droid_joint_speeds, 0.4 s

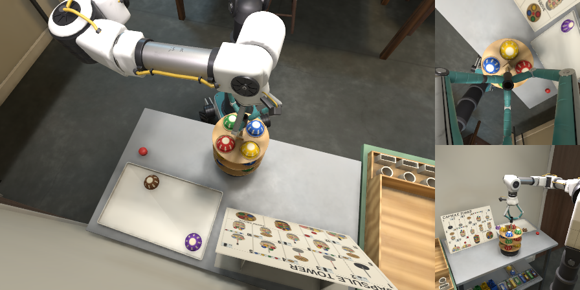R joints 73 50 -73 108 -99 98 -23, 454 -171 274, -1 -1 -100, -19 -98 1, 18, tips 0 -14 166, 13 8 167, -14 8 167. Torso joints 488. Base. Camera 764 -328 879, -40 10 -91, 27 96 -1

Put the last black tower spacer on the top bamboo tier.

[-0.07, -0.01, -0.04, -0.01, -0.08, -0.06, -0.02, 0.98, 0.000, 0.000, 0.000, 0.000, 0.000, 0.000, 0.000, 0.000, 0.000, 0.000, 0.000, 0.000, 0.000]
